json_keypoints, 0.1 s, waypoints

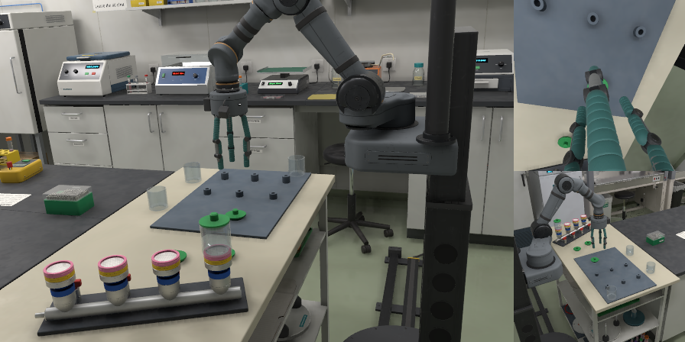R 474 133 157, 0 0 -100, -56 -83 -1, 67. Base. Camera -41 1377 564, 32 -89 -31, -95 -32 -6
{"arm": {"points": [473.5, 133.0, 277.4, 498.5, 169.4, 157.6, 449.6, 97.5, 157.1]}, "base": [0.0, 0.0, 0.000]}

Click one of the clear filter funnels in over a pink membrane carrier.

{"arm": {"points": [472.7, 134.1, 277.4, 497.8, 170.2, 157.6, 448.9, 98.4, 157.2]}, "base": [0.1, -46.6, 0.000]}
